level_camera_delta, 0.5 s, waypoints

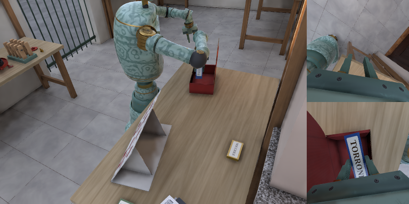R 215 850 1302, -5 98 -20, -99 -1 16, 41. L 220 836 1709, 17 99 0, 97 -16 -16, 34. Base. Camera 978, -7 64 76, 99 10 0

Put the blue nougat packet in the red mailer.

R530585532500511499498 L500500500500501500500 B500500500
